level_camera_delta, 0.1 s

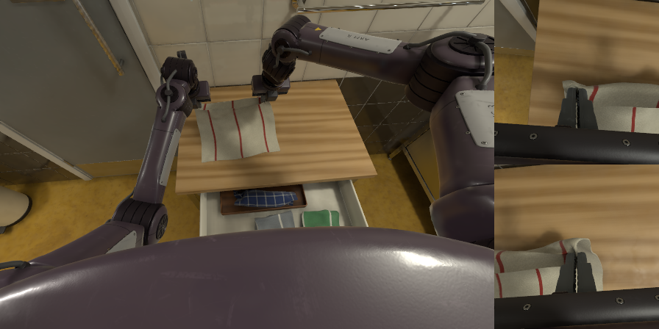R 62 525 549, -9 91 40, 99 4 13, 2. L -172 526 519, -4 91 40, 100 0 10, 2. Base. Camera 782, 0 88 47, 100 0 0

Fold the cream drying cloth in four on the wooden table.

R500500503500500500501 L500499503500500500501 B500500500
